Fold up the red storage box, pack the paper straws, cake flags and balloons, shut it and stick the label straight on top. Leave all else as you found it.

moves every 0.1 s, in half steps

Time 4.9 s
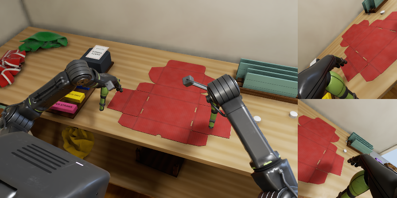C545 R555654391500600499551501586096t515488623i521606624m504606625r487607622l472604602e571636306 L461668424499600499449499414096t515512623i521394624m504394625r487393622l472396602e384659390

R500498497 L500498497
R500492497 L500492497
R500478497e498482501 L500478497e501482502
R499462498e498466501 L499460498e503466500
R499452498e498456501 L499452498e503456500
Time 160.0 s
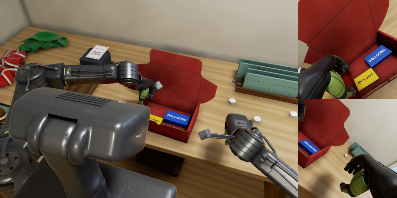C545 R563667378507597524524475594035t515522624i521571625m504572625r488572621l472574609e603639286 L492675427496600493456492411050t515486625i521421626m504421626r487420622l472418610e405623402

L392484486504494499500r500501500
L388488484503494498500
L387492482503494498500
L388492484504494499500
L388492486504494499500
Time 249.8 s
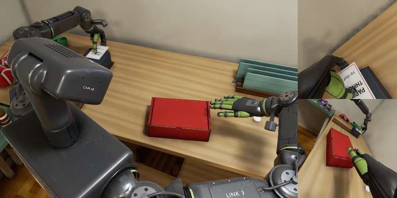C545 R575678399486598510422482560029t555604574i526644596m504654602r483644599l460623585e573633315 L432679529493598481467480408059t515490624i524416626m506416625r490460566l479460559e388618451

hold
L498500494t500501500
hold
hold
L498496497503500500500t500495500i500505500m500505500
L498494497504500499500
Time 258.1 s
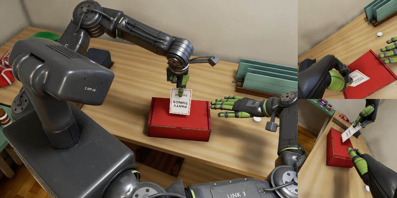C545 R576678399485598510422482560029t555604574i526644596m504654602r483644599l460623585e573633315 L526654418497598479488479403000t516461624i524451625m506450625r490457556l478458551e453588433

L506498491
L497498500500500500500
hold
hold
hold
hold
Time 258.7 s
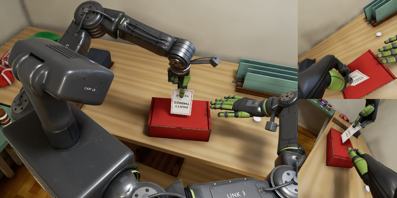C545 R576678399486598510422482560029t555604574i526644596m504654602r483644599l460623585e573633316 L527654417497598479488479403000t516461624i524451625m506450625r490457556l478458551e454589432

L497498502
L495498504
hold
hold
hold
L496506501500496500500
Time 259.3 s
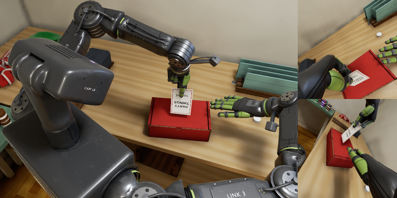C545 R576678399485598510422482560029t555604574i526644596m504654602r483644599l460623585e573633315 L526654418497598479488479403000t516461624i524451625m506450625r490457556l478458551e454589432

L494516505500494500500
L494526505500494500500
L495530504500496500500
L495530504
L498530507
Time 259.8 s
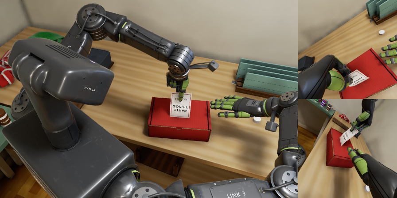C545 R576678399485598510422482560029t555604574i526644596m504654602r483644599l460623585e573633315 L526661419497598479492479403000t516460624i525450626m506449625r490457556l478458551e455592433

L498532511t504482493i496511496
L499528516
L500526520
L500526520e504512505
L499526518
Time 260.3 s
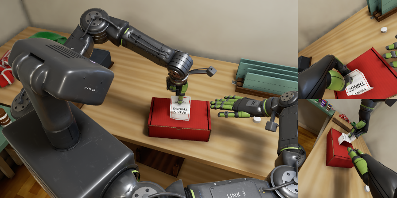C545 R576678399486598510422482560029t555604574i526644596m504654602r483644599l460623585e573633315 L526670423497598479492479403000t516460624i525450626m506449625r490457556l478458551e456596436

R496498498 L499528516
R486504491500494500500 L499528516
R474510482500488500500 L499526516
R464514472500482500500 L498524514i495512495
R463514470500480500500 L499520508
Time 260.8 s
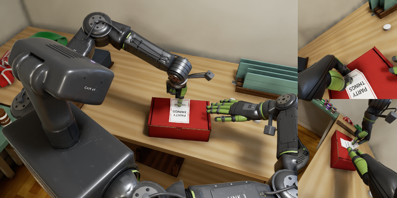C545 R571680396485598509417482554029t555604574i526644596m504654602r483644599l460623585e573635313 L527677427497598479492479403000t516460624i525450626m506449625r490457556l478458551e456600437

R474508479 L498510504
R490502493500496500500
hold
hold
hold
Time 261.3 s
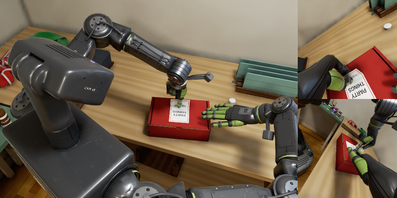C545 R569682393484598508415482549029t555604574i526644596m504654602r483644599l460623585e573636311 L527679427497598479492479403000t516460624i524451625m506449625r490457556l478458551e457601438

hold
R496498501
hold
R496496501
hold
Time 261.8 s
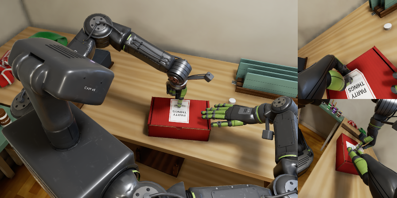C545 R568682393484598508415482549029t555604574i526644596m504654602r483644599l460623585e573636311 L527679428497598479492479403000t516460624i524450626m506449625r490457556l478458551e457601438

hold
hold
R477504502
R453510507
R434516509e501500494
R426518511e500502497
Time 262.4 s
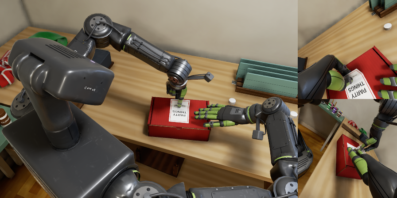C545 R560684395484598508414482549029t555604574i526644596m504654602r483644599l460623585e574636310 L527679428497598479492479403000t516460624i524450626m506449625r490457556l478458551e457601438

R430520510
R442522509
R464526505
R484528502
R494524499
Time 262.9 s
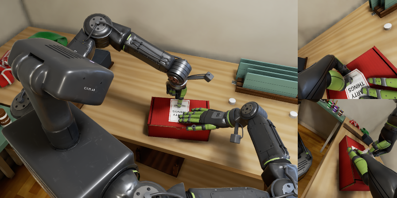C545 R548691396484598508415482549030t555604574i526644596m504654602r483644599l460623585e573639310 L527679428497598479492479403000t516460624i524451625m506449625r490457556l478458551e457601438

R499520498m500504495
R499514498m501506492
Rm501505492
Ri500499501
Rm500499502
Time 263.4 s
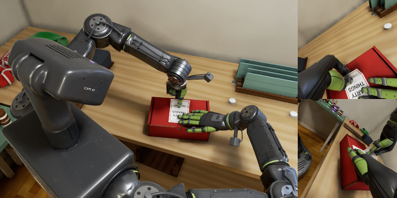C545 R548693396483598509415481549032t555604574i527644596m505659595r483646596l460623585e573641310 L527679428497598480492479403000t516460624i524450626m506449625r490457556l478458551e457601438

Rm500498503 Lt502487495i497508497m500506497
Rm500497504 L498498501t501496499i499503499m500502499
R497502500m500496504 Lt500501500i500499500m500499500
Rm499496504 L501496502500502500500t500503500i500496501m500497500
Rm499494507 L501494502500504500500t500505500i501494501m500495500
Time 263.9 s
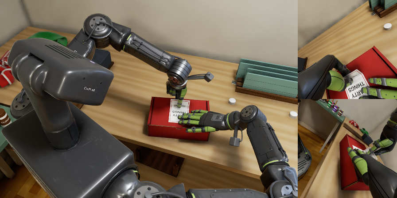C545 R548693396483598509415481549031t555604574i527644596m505656598r483646597l460623585e573641310 L527679428497598479491479403000t515463625i524450625m506448625r490457556l478458551e457602438

Rm499490510 L501492502499504498500t500515500i500483499m500485500r500502504l501502502
Rm499488513 L501492504500504497500t500512500i500479497l500501503
Rm500487513 L501494512t500506500i500477496r500502507l500502505
Rm502489512 L502496516504502499500i500485499r500500504
Rm503489511 L501498522506502501500i500500502r500500502
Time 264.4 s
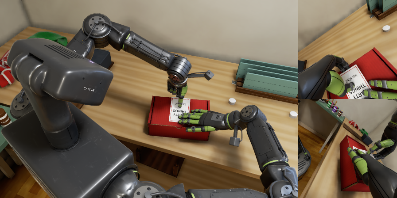C545 R548693397483598510415480549029t555604574i526643597m503653602r482645598l460623585e573641310 L528678430497598481488480403030t516474625i524425623m506433625r490459562l478460556e456602438

Rm505490511 L500496527507500500500i500507502r500500502l500500502
Rm505490510 L496494528509500498500i500508501r500501503
Rm505490510 L487490522509500498500r500500502e490484500
Rm505491509 L468484511509500498500r500500502l501500501
Rm504492508 L450478500509500498500l501500501
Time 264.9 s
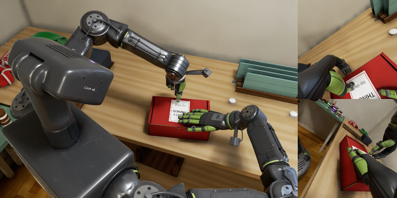C545 R548693397482598510415480549029t555604574i526643597m505653602r483645598l460623585e573641310 L525676436498599488488488402026t516474625i524433625m506433625r490460565l478460558e453599439

Rm503494506 L440478493509502498500
Rm502495505 L439482485509504498500l500501501
Rm501496504 L446496468510510500500
L455508449512516499500
Rm500494505 L462512446510516497500e503486490
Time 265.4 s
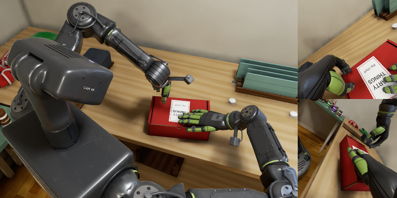C545 R548693397483598510415480549030t555604574i526643597m505654601r483645598l460623585e573641310 L511674430499600497480497402026t516474625i524433625m506433625r490460566l479461560e445593440

Rm500493507 L470512453509514498500
Rm500492508 L483506473
Rm501492509
Rm501493509 L497498500500500500500
Rm502494508
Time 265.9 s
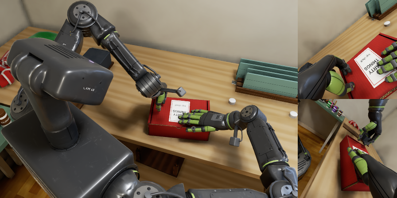C545 R548693397483598510415480549030t555604574i526643597m504654601r482645598l460623585e573641310 L507675423500600502474501403026t516474625i524433625m506433625r490460566l479461560e447591439

Rm502493508
R498504497m503492509 L498500501
R497496500496500495500 L498506501500502500500
R494486502m503494506 L500514503
R484478505496502495500m503500499 L498520504500502500500
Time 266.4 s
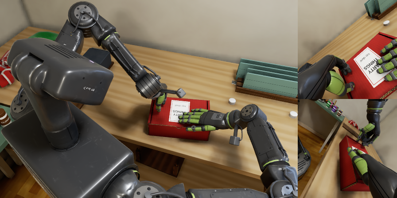C545 R548692397483598509415481550028t555604574i526643597m505651605r483644599l460623585e573640310 L508677424499600502473502404026t516474625i524433625m506433625r490460566l479461560e447592439

R474478505m502505492 L498524504
R465484503m499505493 L498520501
R462494503m498501499 L498514501
R474498502m498499503
R488498501 L497512500
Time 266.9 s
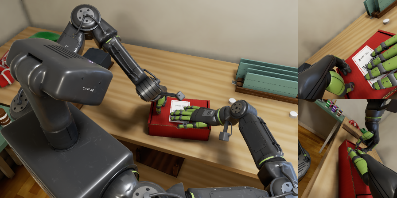C545 R540689398485599508415483550030t555604574i526643597m506655600r483644599l460623585e573639311 L508681424500600502473502404026t515474624i524433625m506433625r490460566l479461560e448595440

Rm499498502
Rm499499501 Lt500499500i500499501
hold
hold
R501500502 L497512500498502501500
Re501494504 Li501498501m500499501
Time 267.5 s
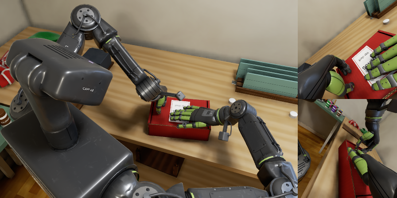C545 R540689398485599508415483550029t555604574i526643597m504654602r483644599l460623585e573639311 L508680424500600502473502404026t515475625i523434625m506433625r490460566l479461560e448595440

hold
L496512498i501497501m501498501
Lt500498499
Li501496500
Lt500498500
Lt500500501m500497501
Li501496501
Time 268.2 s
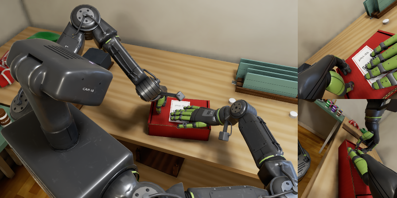C545 R540689398485599508415483550029t555604574i526643597m504654602r483644599l460623585e573638311 L508681424500600502472502404024t515472624i524433625m507433625r490460566l479461560e448595440

Lt500501500i501496501
Lt500502500
Lt500503500
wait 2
Lt500503501m500497502
hold
Li501496502
hold
Lt500504501
Lm500496501
hold
R498504501
R500516500 Lt500502500
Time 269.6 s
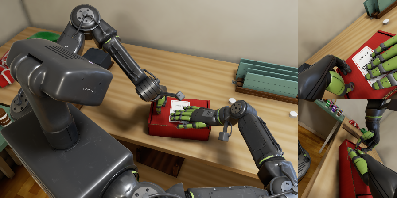C545 R540690398485599508415483550029t555604574i526643597m504654602r483644599l460623585e573638311 L508680424500600502472502404027t515474625i524433626m506432625r490460566l479461560e448595440

R506522498 Li501495501
R518518497 Lt500501500i501495500
R532510496m500499501
R544506492 Lm500498501
R548502491m500497503
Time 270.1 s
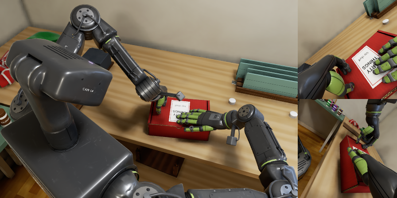C545 R548693397484598509415482550030t555604574i526643597m505656599r483646597l460623585e573641311 L508680424500600502472502404028t515475625i524431625m506431625r490460566l479461560e448595440

R550498493m500496504 Li500497501
R538488494m499494506 Lt501500500
R523474498m499493508e502484499 Lm500499502
R510472500m499494507e502482499 Li500497501
R503482500m500500501e501490502 Lt501499500i500498501
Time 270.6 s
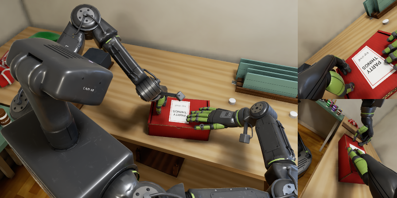C545 R555689396485598509415482550027t555604574i526643597m504648608r483644599l460623585e573639310 L508680424500600502472502404028t515475625i524432626m506432625r490460566l479461560e448595440

Rm500504496e501494502 Lm501499501
Rm501504495
Rm501503496 Lt501498499m501499501
hold
R487498510m500501499 Lt500499500
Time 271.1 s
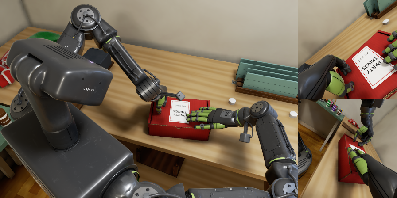C545 R555688396485599508415483550029t555604574i526643597m505653602r483644599l460623585e573638310 L508680425500600503472503404025t516473624i524433626m506433625r490460566l479461560e448595440

R469498525
R450498540 Li500497500
R440498547
R447504542
R466516528
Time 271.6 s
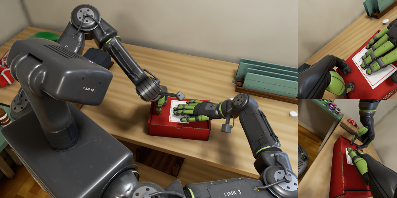C545 R544689405485599508415483550029t555604574i526643597m505654602r483644599l460623585e572639319 L508681425500600502472502404026t516473624i524432625m506433625r490460566l479461560e448595440

R487522512e496506515 Lt499501500
R510520503
R526512495
R541508492m499497503 Li500498501
R548504491m498495506
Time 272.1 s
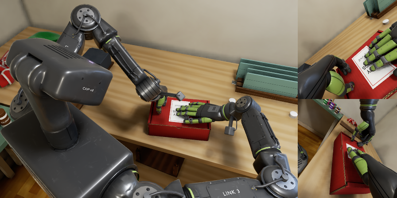C545 R548693406484598509415482550030t555604574i527644597m505655599r483646597l460623585e571641320 L508680424500600502472502404026t515474624i524432625m507433625r490460566l479461560e448595440

R550502490m498492509 L496514498t498501500i501499501
R540492493m498491511 Lm500498501
R526478498m498490512
R498474514m499490510 L496512498
R467482532m500500499e496484528
